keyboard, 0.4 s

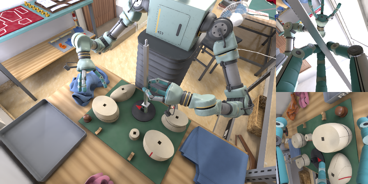R -215 587 429, 19 64 -75, 2 76 65, 142, tips 0 -82 147, 71 41 147, -71 41 147. L 68 466 361, -89 14 44, -45 -4 -89, 6, tips 0 18 146, 5 -5 146, -5 -5 146. Base. Camera 767, 5 82 58, 100 -6 0

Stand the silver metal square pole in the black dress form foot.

L> d12 f25 w24 i3 e1 j3 z32
